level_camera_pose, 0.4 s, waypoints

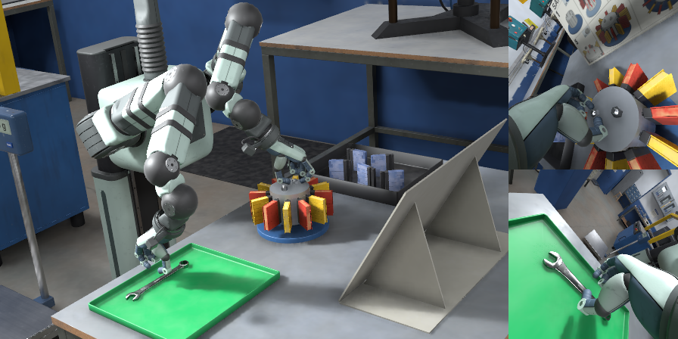R -278 754 1370, 2 100 0, -76 1 65, 15, tips 14 20 91, 14 59 91, 6 37 62, -8 34 55. L 30 683 1601, 1 100 1, -100 1 1, 10, tips 15 -25 90, 14 -57 91, 6 -37 53, -9 -36 46. Base. Camera 784, -3 37 93, 100 9 0
R430689593502600500424501565015t500500500i500500500m500500500r500500500 L508671650501600501400501501010t500500500i500500500m500500500r500500500 B500500500

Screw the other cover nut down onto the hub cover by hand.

R430689593501600500424501565015r500500499 L508671650501600501400501503003t500497501i501506500m500501509r500503509
